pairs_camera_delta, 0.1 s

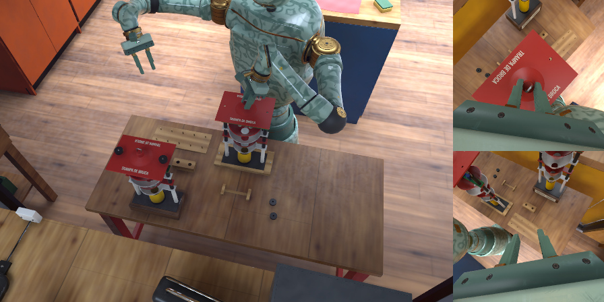R -306 -318 1410, 29 85 43, -86 43 -27, 36. L 72 -174 1319, -30 63 72, -29 -78 56, 23. Base. Camera 1365, -3 -57 -82

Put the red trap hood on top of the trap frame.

R: position x=+0 y=+0 z=+0 | L: position x=+0 y=-2 z=+1 rotation rx=+0.5 ry=+0.1 rz=+0.3 grip=-10 | base forward=+0 left=+0 turn_left=+0.0
